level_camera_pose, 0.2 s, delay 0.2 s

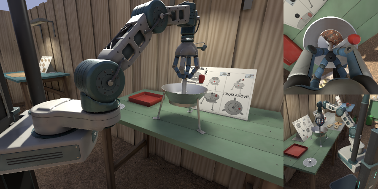R 221 121 740, 0 100 0, -53 0 -85, 26, tips 0 -23 157, 23 0 157, 0 22 157, -22 0 157. Base. Camera 373, 0 29 96, 100 1 0
R555530435500600500447500415026t500500500i500500500m500500500r500500500 B500500500

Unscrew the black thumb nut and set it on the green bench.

R555530435500600500421500439035t500495500i505500500m500505500r495500500
